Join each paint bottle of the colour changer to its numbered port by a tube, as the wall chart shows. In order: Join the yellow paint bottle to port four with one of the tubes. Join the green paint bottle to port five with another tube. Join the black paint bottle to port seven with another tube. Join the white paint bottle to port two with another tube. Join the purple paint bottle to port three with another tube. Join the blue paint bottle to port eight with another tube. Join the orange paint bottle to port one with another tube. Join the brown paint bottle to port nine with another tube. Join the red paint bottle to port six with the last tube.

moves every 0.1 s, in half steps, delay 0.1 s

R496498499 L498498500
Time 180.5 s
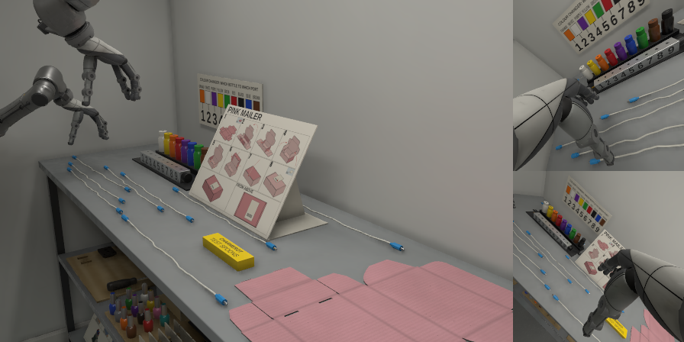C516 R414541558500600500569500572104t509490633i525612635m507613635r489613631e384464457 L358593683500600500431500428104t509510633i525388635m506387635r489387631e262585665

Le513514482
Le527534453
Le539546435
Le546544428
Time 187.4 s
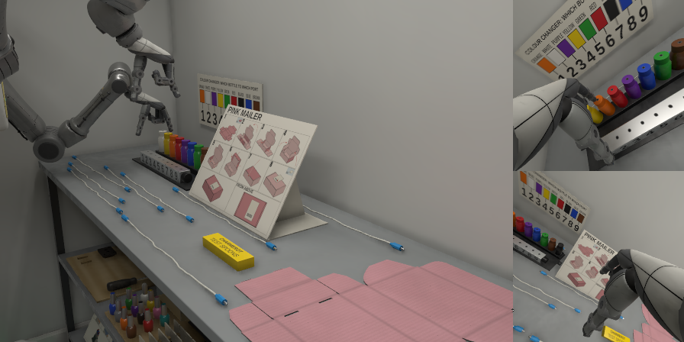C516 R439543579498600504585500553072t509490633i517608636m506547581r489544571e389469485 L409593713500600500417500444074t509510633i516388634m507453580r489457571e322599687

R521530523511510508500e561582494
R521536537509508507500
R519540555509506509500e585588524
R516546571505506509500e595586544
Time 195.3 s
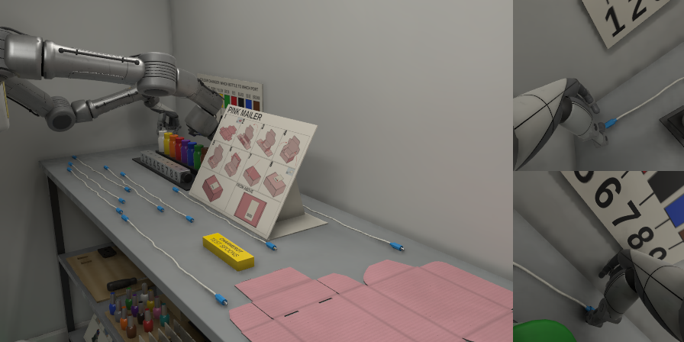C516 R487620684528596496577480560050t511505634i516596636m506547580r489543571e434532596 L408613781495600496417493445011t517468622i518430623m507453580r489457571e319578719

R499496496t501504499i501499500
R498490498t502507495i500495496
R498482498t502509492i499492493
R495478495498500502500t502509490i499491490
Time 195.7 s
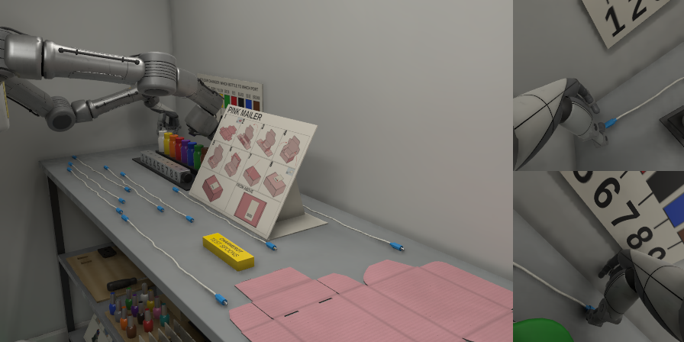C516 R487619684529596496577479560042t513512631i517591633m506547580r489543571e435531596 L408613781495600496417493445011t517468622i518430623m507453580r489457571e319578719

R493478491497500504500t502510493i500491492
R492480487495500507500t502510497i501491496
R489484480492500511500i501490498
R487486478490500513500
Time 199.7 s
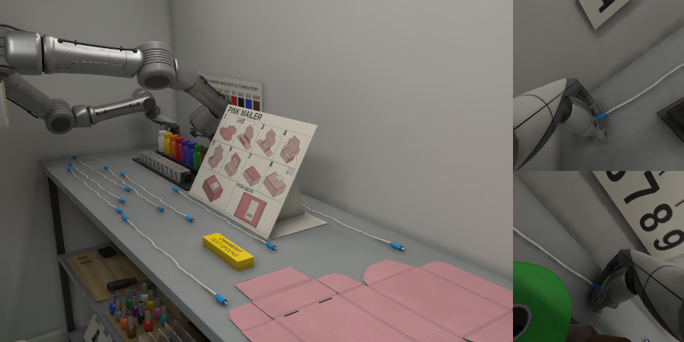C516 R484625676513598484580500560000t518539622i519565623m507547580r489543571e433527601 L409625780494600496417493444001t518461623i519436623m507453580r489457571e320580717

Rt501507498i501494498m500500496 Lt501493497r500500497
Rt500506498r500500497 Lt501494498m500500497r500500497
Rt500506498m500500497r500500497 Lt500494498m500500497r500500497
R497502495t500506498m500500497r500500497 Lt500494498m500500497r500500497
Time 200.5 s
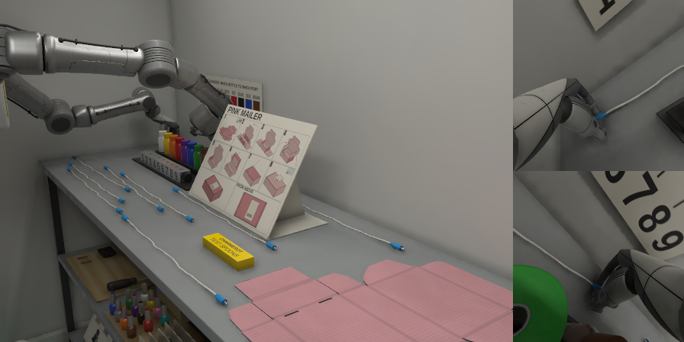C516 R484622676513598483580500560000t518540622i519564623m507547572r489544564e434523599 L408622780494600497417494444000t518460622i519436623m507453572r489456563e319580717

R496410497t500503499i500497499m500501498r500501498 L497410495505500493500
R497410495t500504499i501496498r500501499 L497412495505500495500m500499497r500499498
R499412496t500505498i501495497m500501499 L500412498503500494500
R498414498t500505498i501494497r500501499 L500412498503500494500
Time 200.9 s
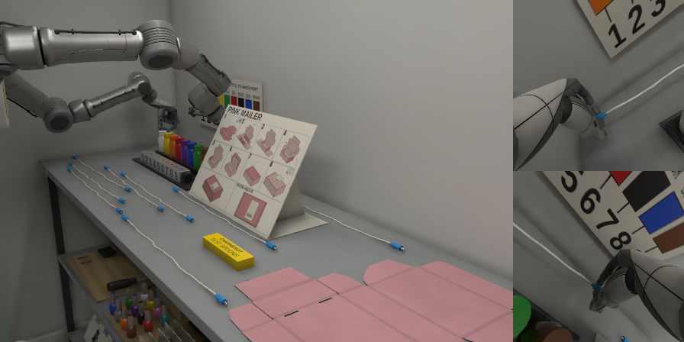C516 R483603676513598483580499561000t518540622i519564623m507548570r489545562e436510595 L408603780500600500417500444000t518460622i519436623m507452568r489455561e317578720

R498414498500500502500t500506498m500500499 L499414496505500493500r500499499
R497412495t500506498m500500499 L495414495505500493500
R493412491t500505498i501495498r500501499 L493412491505502493500
R490412486t500506498i501494498 L492410487505502493500
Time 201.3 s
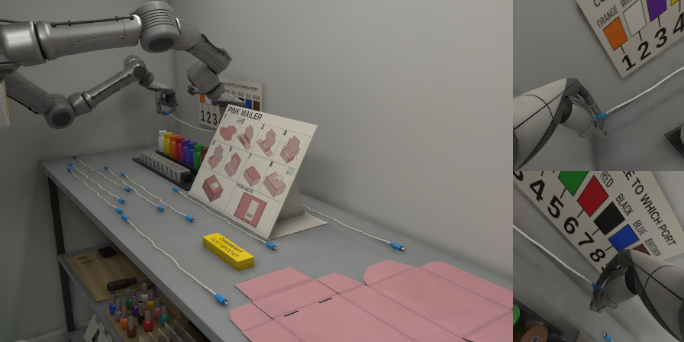C516 R483585676513598484579500561000t518540622i519564623m507548569r489546561e437499591 L408585779505600504417506445000t518460622i519436623m507452568r489454560e317575723

R483414477t500506498m500500499e497446477 L485412478505500491500
R474418468500502500500t500506498 L476418468506500489500
R462430454500504500500t500506498 L466432453508500487500
R452444441t500506498 L458448442510500485500
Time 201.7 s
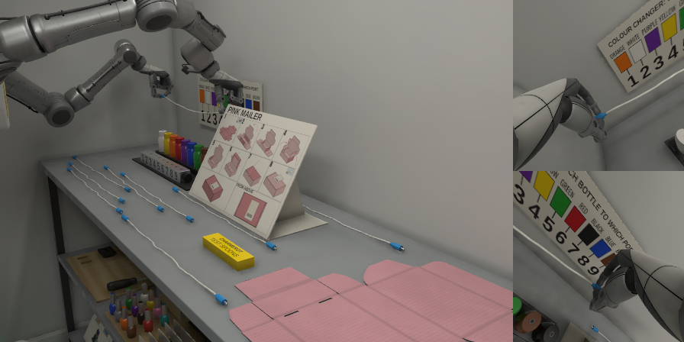C516 R478569670513598484580499560000t518540622i519564623m507548568r489547560e436485582 L404568774514599509418516445000t518460622i519436623m507452568r489454560e314576723

R442470427498504502500t500506498 L449472428510500485500
R436490420498506502500t500506498 L446492424508500487500
R434504420t500506498 L444506422508500487500
R436512420498504502500t500506498 L446514422508500487500
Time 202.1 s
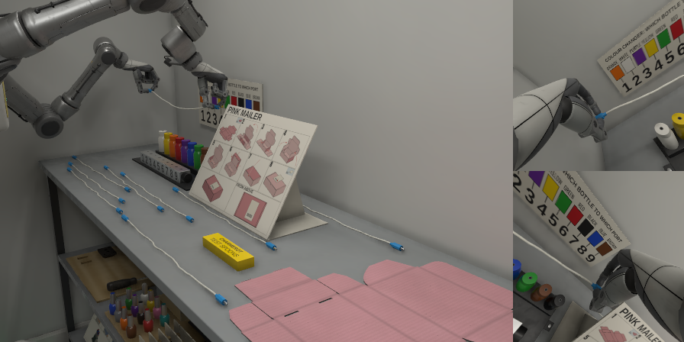C516 R467565656513598484582499558000t518540622i519564623m507548568r489547560e436478572 L394565761523596516420528447000t518460622i519436623m507452568r489454560e307584719

R436522422498506502500t500506498 L446524424510502485500
R441528429t500506498e499494467 L449530430510502485500
R462522454t500506498e500498484 L468524455505500491500
Rt500506498
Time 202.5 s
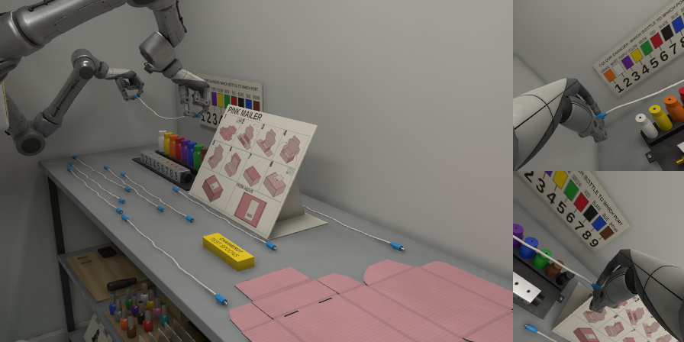C516 R454569641512598483583499556000t518540622i519564623m507548568r489547560e435474561 L384569746534591523424541449000t518460622i519436623m507452568r489454560e292599705

Rt500505498i501495498 L500504498
Rt499503499i500497499m500500501r500499501
Rt499502499m500500503r500499502
Rt499502499m500499504r500498503
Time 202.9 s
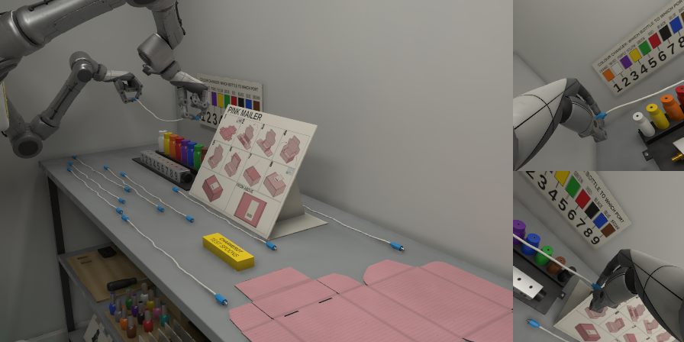C516 R454570641512598482583500555000t518540622i519564624m507548569r489546561e435474561 L384570746533591523424540449000t518460622i519436623m507452568r489454560e292599705

R495496495t499503499r500499503 L494496497
R494498497t499503499m500500502 L494498497
Rt499503499
Rt499503499m500500501
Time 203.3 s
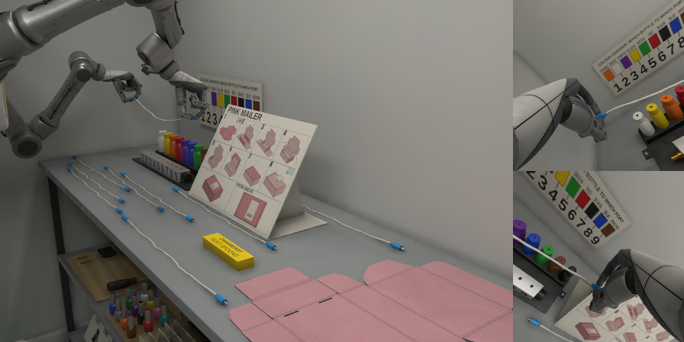C516 R454570641512598482583500555000t518539622i519564624m507547572r489545564e435474561 L383570745533591523424541449000t518460622i519436623m507452568r489454560e292599705

R498498498t499503499m500500501
Rt499503499r500500501
Rt499503499 B497498500
Rt499503499 B488492500
Rt499503499 B474484499
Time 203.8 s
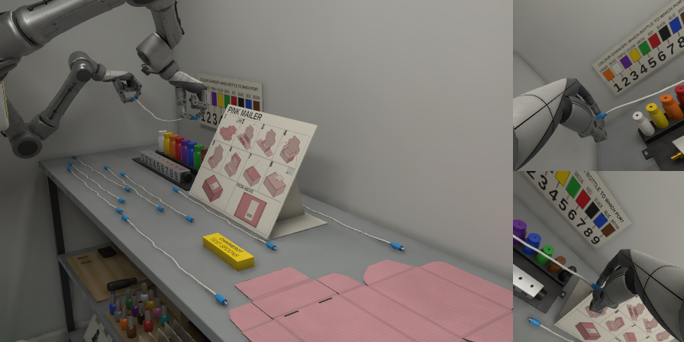C516 R453570640512598482583500555000t518539622i519564624m507547573r489545565e434474559 L383570745533592523424540449000t518460622i519436623m507452568r489454560e291599703

Rt499503499 B463478499
Rt499503499 B456474499
Rt499503499 B456473499
Rt499503499 B462477499
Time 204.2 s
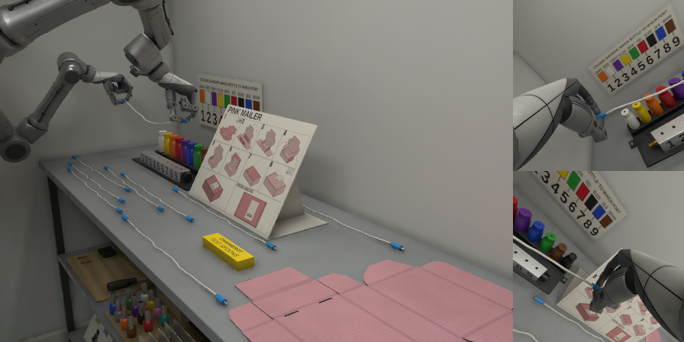C516 R445569622512598482583500555000t518539622i519564624m507547573r489545565e426474540 L375569727534591523424541450000t518460622i519436623m507452568r489454560e283599685

Rt499503499 B475485499
Rt499503499 B489493500
Rt499503499
Rt499503499
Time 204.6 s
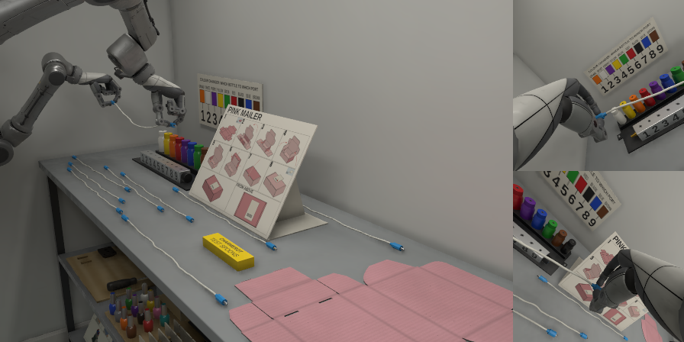C516 R441570612512598483583500555000t518539622i519564624m507547573r489545565e423474534 L372569717534591523424541450000t518460622i519436623m507452568r489454560e280599678

R494496497500502500500t499503499
Rt499503499
Rt499503499
R498498498t499503499
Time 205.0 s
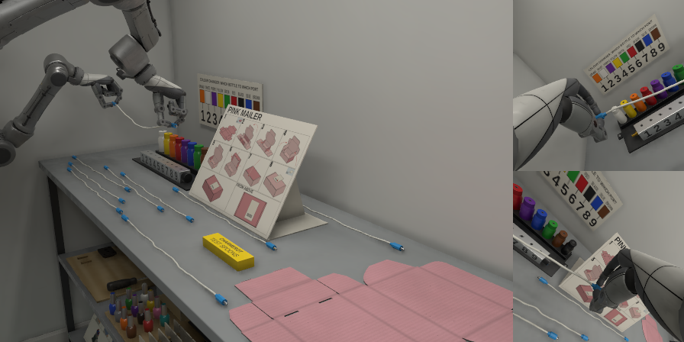C516 R441570613511598482584500554000t518539622i519564623m507547573r489545565e423474533 L372570718534591523424540449000t518460622i519436623m507452568r489454560e280599678

Rt499503499
Rt499503499
Rt499503499 L498498500
Rt499503499 Lt501495499i501506497
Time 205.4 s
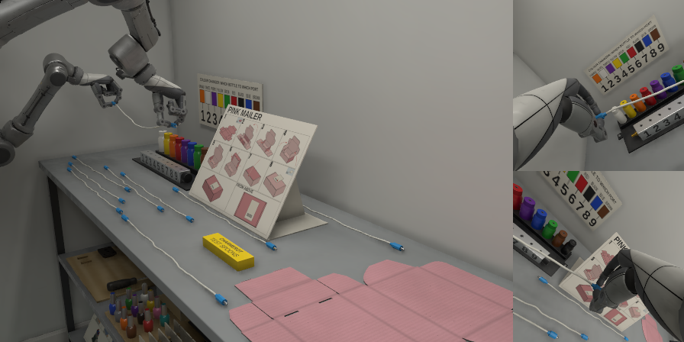C516 R441570613511598482584500554000t518539622i519564623m507547573r489545565e423474533 L372570718533591523424540449000t518460622i519436623m507452568r489454560e280599678

R479512491500502500500t499503499 L484512496495502507500
R446538480500504500500t499503499 L465538493487504520500
R421562475500506500500t499503499 L449558493482506528500
R415572472500506500500t499503499 L442568494482506530500
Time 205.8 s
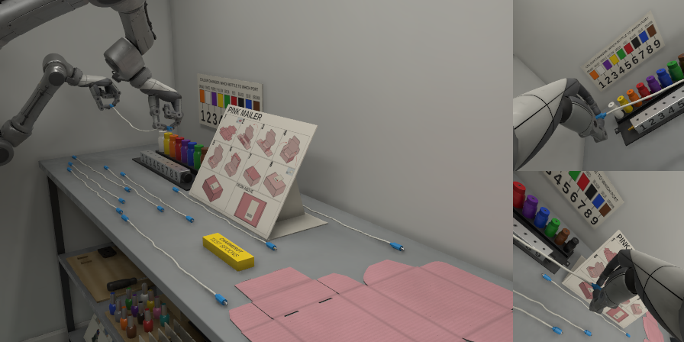C516 R434575610511598482585500553000t518539622i519564624m507547573r489545565e424477536 L367575717525595517420530449000t518460622i519437623m507452568r489454560e276599679

R425580475500504500500t499503499 L449578493484506528500
R438590479500504500500t499504499i501496498 L459588492486506524500
R454598483500504500500t499503499i501497498 L471596494487504518500
R465604487t499503499 L478602497492502513500
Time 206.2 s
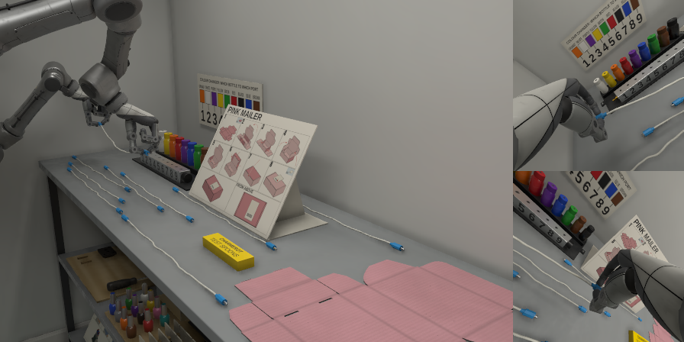C516 R420593606510598482587500550000t518540622i519564623m507547573r489545565e427489546 L356593716507600505414509450000t518460622i519437623m507452568r489454560e266601676

R475600490t499503499e508580544 L484600496495502507500
R481592491t499503499i500497499e503578539 L488592496497502506500
R485580492500502500500t499504499r500500499e502570527 L490580497497500504500
R491566495t499505499i500496499m500500499r500500498e499560522 L492564497498500502500
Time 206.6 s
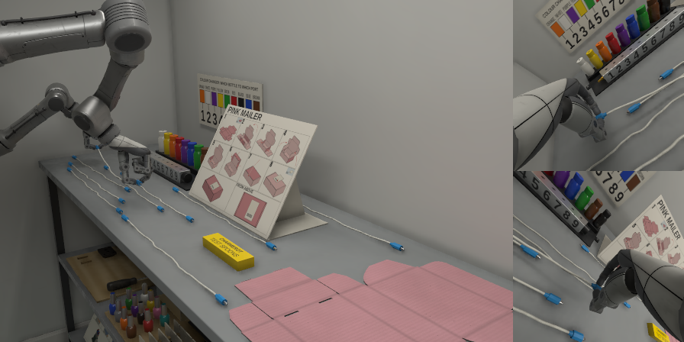C516 R415614604510598481587500549000t518540622i519564623m507548573r489545565e428505554 L353614715501600501413501451000t518460622i519437623m507452568r489454560e260605669

R494550497t499506498i501495498m500500498 L496550497500500502500
R496538497t499504498m500500497r500501498 L496540497
R498524498t499502499i501497499m500500499r500500499 L498524498
R498512498t499502499m500500501r500500501 L499510496
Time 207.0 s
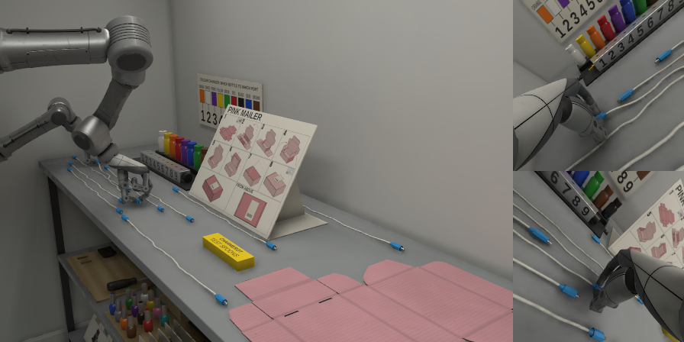C516 R414625604510598481587501549000t518540622i519564623m507548570r489546563e428513556 L352625715500600500413500451000t518461622i519437623m507452568r489454560e258607666

Rt499503499m500500502r500499502
Rt499504499 L500500498
Rt499505499i500496499
R500500500495500495500t499505499m500500499r500500499 L500500498506500503500i500505499
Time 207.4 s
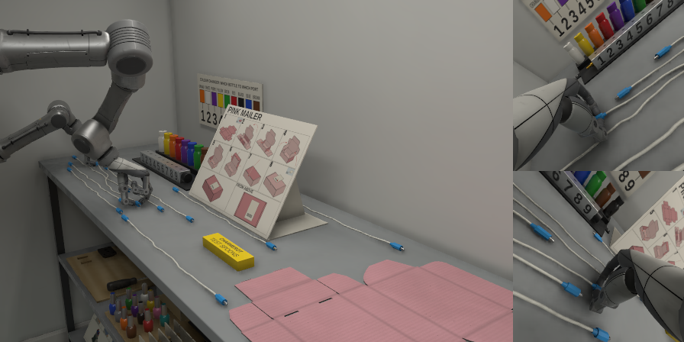C516 R414625604510598482587500549000t518540622i519564623m507547572r489545564e428513557 L352625715500600500413500451000t518461622i519437622m507452568r489454560e258607666

R498500500481500489500t499504499 L501500496519500511500t501495499i500504499r500500501
R498502502470500484500t499504498 L501500496528500516500t501496499i500503499m500500501
R498502502466500481500t499504499 L501500496532500517500m500500502r500501502
R498502502466500481500t499504499i501497499 L501502496532500517500t501497499r500501502
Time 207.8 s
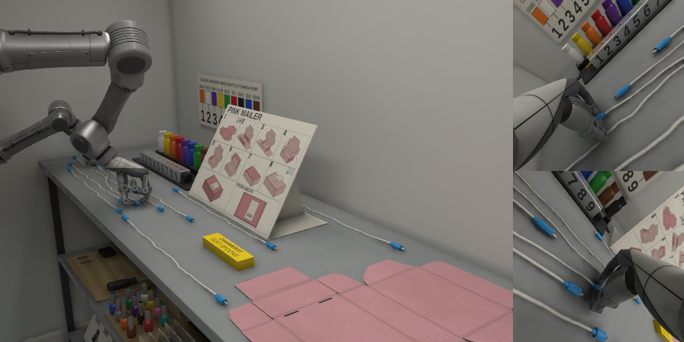C516 R414625604518593468587500549000t518539622i519563623m507547571r489545563e424514568 L352625715492599514413500451000t518461622i519437623m507452568r489454561e259607665

R498504502466500481500t499504499 L503502496532500519500m500500502r500501502
R498504502464500481500t499503499m500500501r500500501 L503502496532500519500i500503499m500500502
R498504500464500481500t499503499i500498499 L501502496532500519500m500501502r500500502
R498504500466500481500t499503499 L501504496532500519500
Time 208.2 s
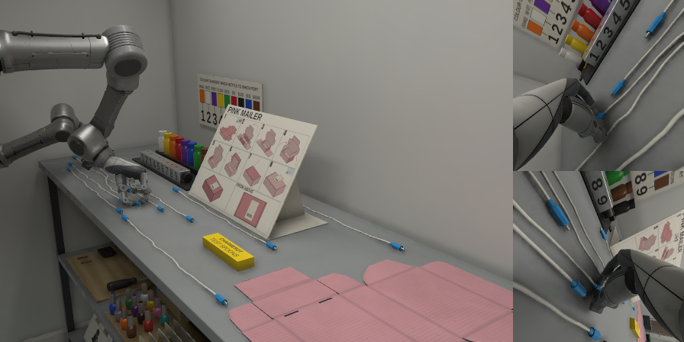C516 R414625604530579447587500549000t518539622i519563623m507547572r489545564e416518582 L352625715480591536413501451000t518461622i519437623m507452571r489455563e261607665

R498504500466500481500t499503500m500500501 L501504496532500519500t501497500m500500501
R498504500466500481500t499503500 L501504494530500518500i500502500m500500501
R498504500466500481500t499503500r500500501 L501504496530500518500
R498506498474500484500t499503499m500500501 L501504496532500519500m500500501r500501501
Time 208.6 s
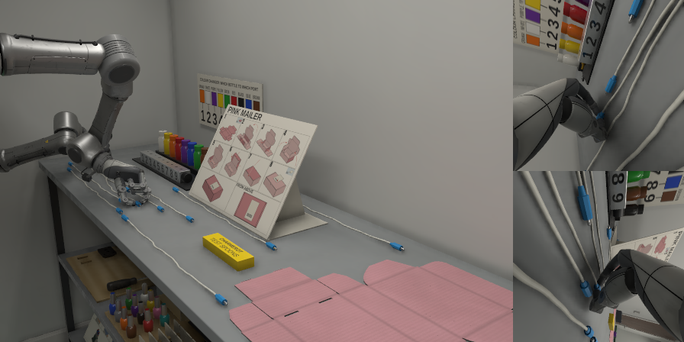C516 R414625604539560430587500549000t518539622i519564623m507547572r489545564e408525593 L352625715469578555413500451000t518461622i519436623m507453572r489455564e263608665

R498508498485500492500t499503499 L501504496532500517500
R499510496t499503499 L501504496532500517500
Rt499504499 L501504496532500519500
Rt499503500 L500506498524500515500
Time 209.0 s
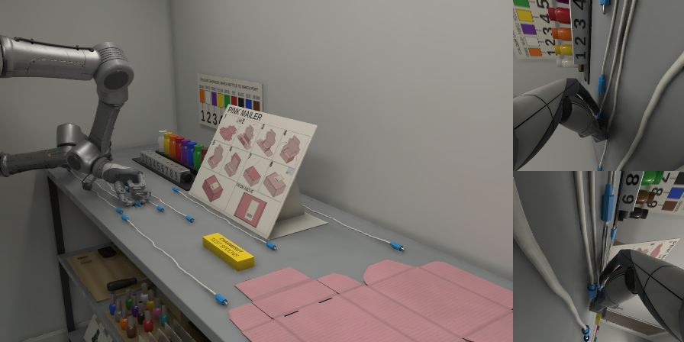C516 R414625604542550424587500548000t518539622i519564623m507547573r489545565e405527595 L352624715461559571413501451000t518461623i519436624m507453573r489456565e265607665

L500510500513500508500
L500510500
hold
R500508498
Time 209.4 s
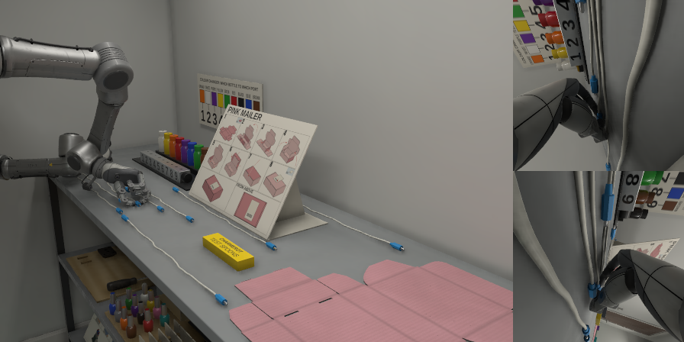C516 R414625604542550425587500549000t518540622i519564623m507547573r489545565e405527595 L352625716458550576413501451000t518461622i519436624m507453573r489456565e266607665

hold
hold
Rt501509497i501493497 Lt501494498i501507497m500500501
Rt502516494i503486494 Lt502489496i502511494m500500499r500500499
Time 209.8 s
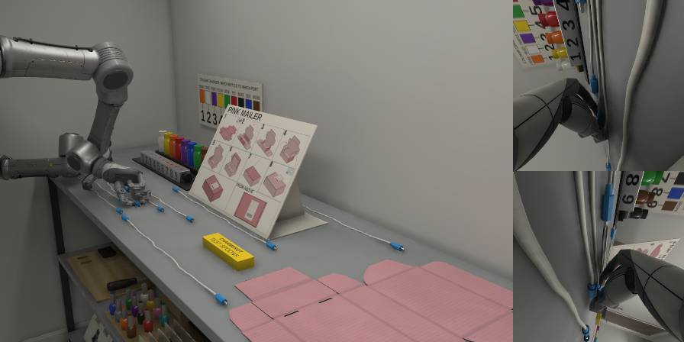C516 R414625604542550425587500549000t518539622i519564623m507547573r489545565e405527595 L352625716458550576413501451001t518461622i519436624m507453573r489456565e266607665

Rt503522490i504481490m500501498r500500498 Lt502485495i503514493m500499498r500499498
Rt502522491m500500497r500501497 Lt502484494i503514492m500500497r500499497
R500500498t502521491m500500497 L500502500t502482493i503516492m500500497r500499497
R500488498t502520492m500500497r500501498 L500488500t503483493m500499497
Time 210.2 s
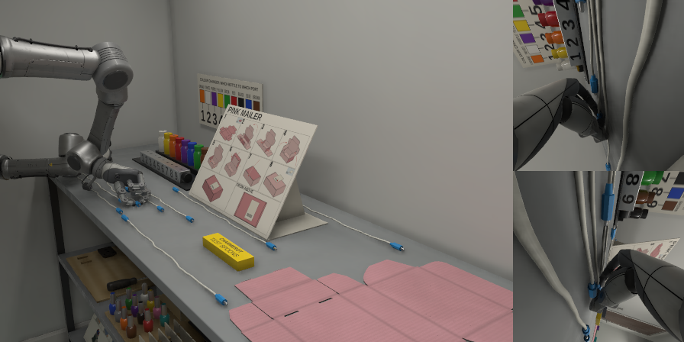C516 R414625603542550425587500549000t518540622i519563622m507548571r489546563e405527595 L352625716458551576413501451000t518460622i519437622m507452571r489455563e266608665

R500470498t502519492i504483491m500501498r500501498 L500470498t502483493i503515492r500499498
R499452496t501518492i503484492m500501498 L498452498t502485494i503513493
R497456495t501516493i503485493 L495456495t502491497i501508496m500500499
R497478495t501515493i503486493 L497476495t501494498i499506497
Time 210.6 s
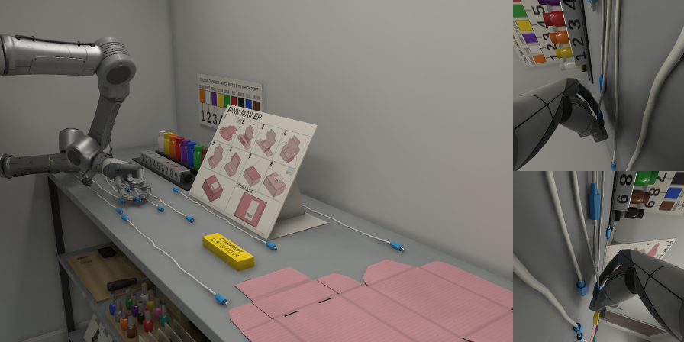C516 R414618604542551425587500549000t518541622i519563623m507549568r489547561e407520595 L352618716458551575412500452000t518460622i521437623m507451568r489454560e266607666

R498494498500500500500t501514494i502487494
Rt501514494
Rt501514495
Rt501513495
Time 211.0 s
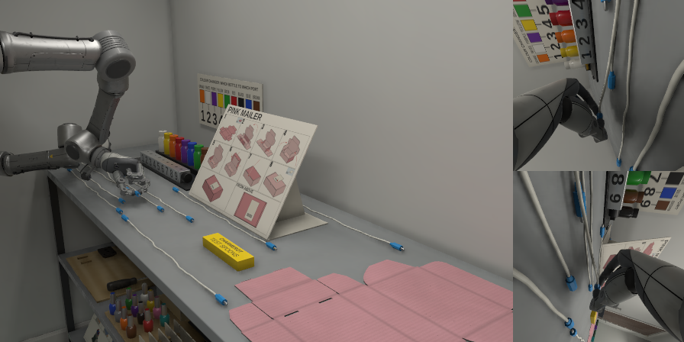C516 R414617604542551425587500549000t518541622i519563623m507549568r489547561e407519595 L352617716458551575413500451000t518461622i519437623m507451567r489454560e267607666

Rt501513495i503488494
R501502496t501512495i502489495 L500498498
Rt501512495
Rt500511495
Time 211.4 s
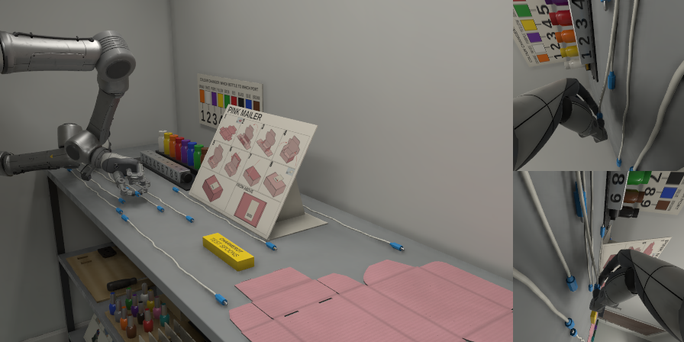C516 R414617603542551425587500549000t518541622i519564623m507549568r489547561e407520595 L352617716458551575413500451000t518461622i519437623m507451567r489454560e267607666

Rt501511495i502490495
Rt501511495
Rt500512496i502489495
R500492500502500500500t501514495i503487494 L500492498498500498500
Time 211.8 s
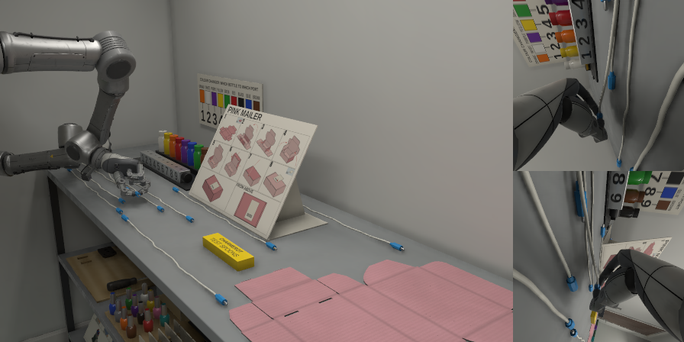C516 R414617603542551425587500549000t518540622i519563623m507549568r489547561e407520595 L352617716458551575413500451000t518461622i519437623m507451567r489454560e267607666

R501460504513500508500t501515494 L506458501487500492500e517490510
R500428512526500516500t501514494i502487494e539420453 L510420503474498484500e534488515
R501426520534498519500t501513495i500488494 L518408504468498481500t501492498i501507497e550488515
R502444527533498521500t501512495 L522420503468498481500t502491497i502509496e559490512
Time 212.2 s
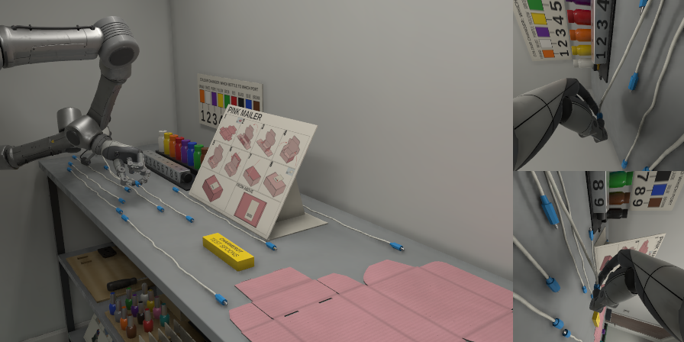C516 R414607607537565434587500550000t518541622i520564623m507549568r489547561e413507587 L354605717463566566413501451000t518461622i519437623m507451567r489454560e272605668

R503458533531500521500t500512495i501489495 L525428508469498479500t502489496i502510495
R503464537531500521500t501511495 L527432510469498479500t502488496i502511495
R502468541532498519500t501511495 L531436512469498479500t502487495i502512494
R502472547534498519500t500511496 L535442513468498481500t502487495i502513494
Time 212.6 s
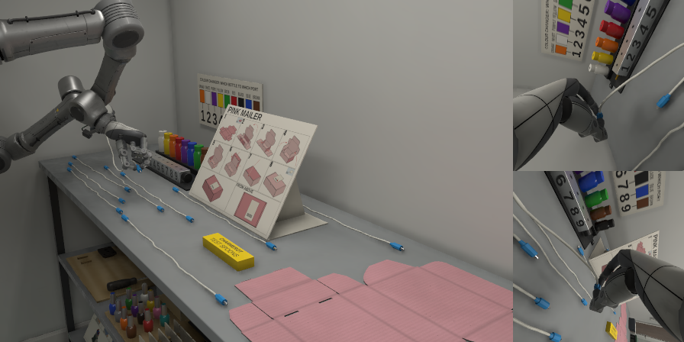C516 R415599616527583452586501551000t518540622i519563623m507549568r489547561e418497577 L361592718474584548414502449000t518460622i519437623m507451567r489454560e286602671

R500476557533500521500t500512495 L540448514468498481500i502512494
R500478569533500521500t501513495i503488494 L548452515469498479500t502488495
R503480581533498521500t500513495i502488494 L558460518469498479500t502490496i502510495
R502482589534498519500t501513495 L562466521471500480500t502489496i502511495
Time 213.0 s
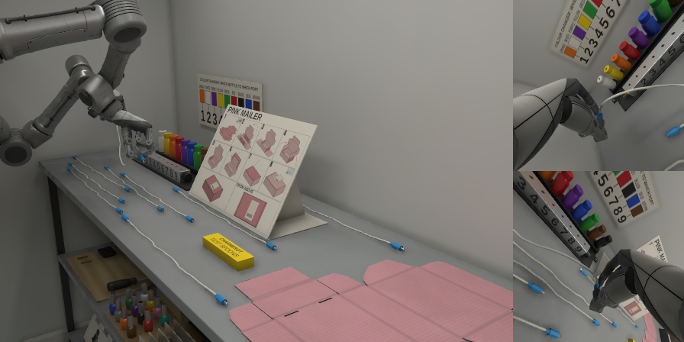C516 R414595631514595473585502552000t518541622i520563623m507549568r489547561e421496570 L372583721486596526415501448000t518460622i519437623m507451567r489454560e302596673

R501484595532498519500t501513495 L566470521473498480500t502488496
R498486599532498519500t500512495 L568476522473498480500
R500488599530498518500t500512495i502489495 L568482522472498482500
R500488599530500516500t500512495 L568486522474498482500
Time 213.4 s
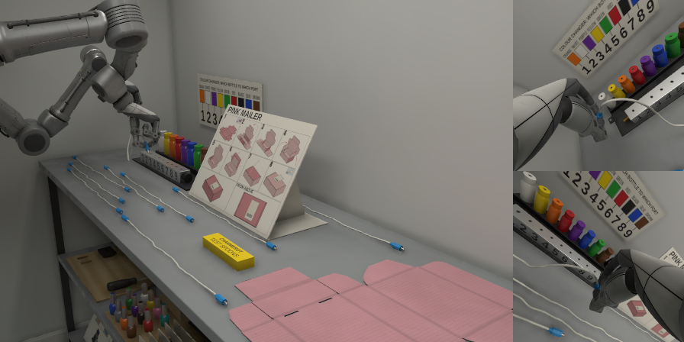C516 R414593653501600494585502553000t518540622i519563623m507549568r489547561e421500571 L387578725498600504415501447000t518460622i519437623m507451567r489454560e315587675

R500492599530500516500t500512495 L570488522476498483500t502490496i502510495
R501494597528498516500t500512495 L568490522478498483500
R499498595528498514500t500513495 L566496521478498483500t502491497i502509496e530462518
R499502593528500514500t500513495i502488494 L564500521476498483500e514464528
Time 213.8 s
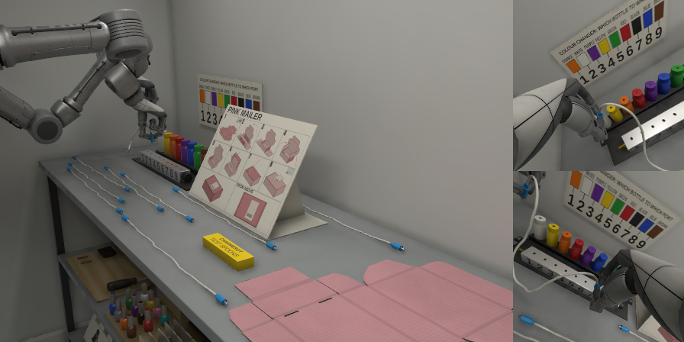C516 R414591675490599513584502554000t518540622i519563623m507549568r489547561e419508576 L402577729509598485416500446000t518460622i519437623m507451567r489454560e323579678

R498510589528500516500t500513495 L560506520476498483500t502490496e513466526
R499518581530498516500t500513495 L554516520476498483500
R499536563528498514500t500512495 L542536516476496483500
R502554541526500514500t500512495i502489495 L531554510478496483500
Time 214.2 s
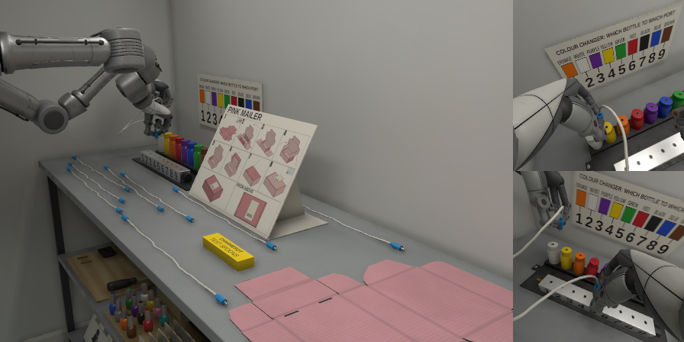C516 R414594692480594529583501555000t518540622i519563623m507549568r489547560e417516581 L413579732519593469416499446000t518460622i519437623m507451567r489454560e326573681

R499568520524500514500t500512495 L513568506482498485500i501510495
R500572502519500511500t500512495 L500570502488498488500
R499548496511500506500t500512495 L494548499493498493500
R499518494t500513495i502488494 L496516497498498498500
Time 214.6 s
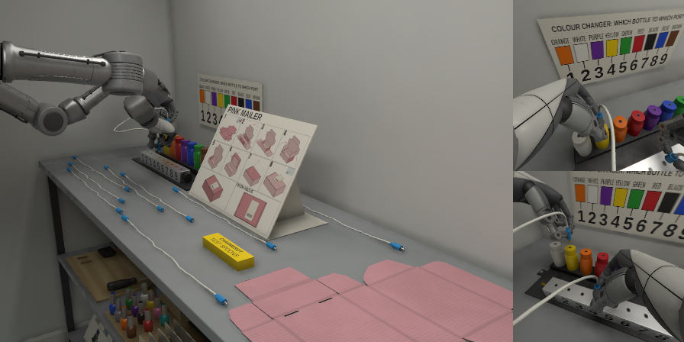C516 R414607697471586541583501556000t518540622i519563623m507549568r489547560e416532580 L417593733528586457416500445000t518460622i519437623m507451567r489454560e324576680

Rt500513495
Rt500513495 Lt501495498i501506498
Rt500513495 Lt501496499i500504499
Rt500512495 Li501504498m500500501
